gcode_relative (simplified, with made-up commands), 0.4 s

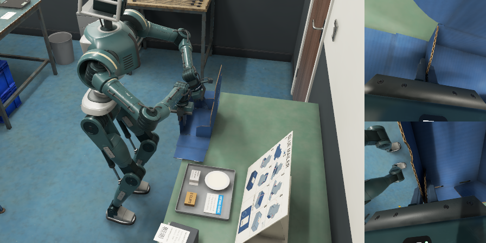R 387 -72 847, 1 -1 -100, 100 0 1, 10. L 478 116 823, 46 0 -89, 2 -100 1, 3. Base. Camera 710 -1486 2080, -17 74 -65, 98 22 -1

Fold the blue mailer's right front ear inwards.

T1 G91 G1 X0.8 Y-0.1 Z1.0 A0.0 B-0.2 C0.1 S20.3
T2 G91 G1 X0.0 Y0.0 Z0.0 A0.0 B0.0 C0.0 S0.0
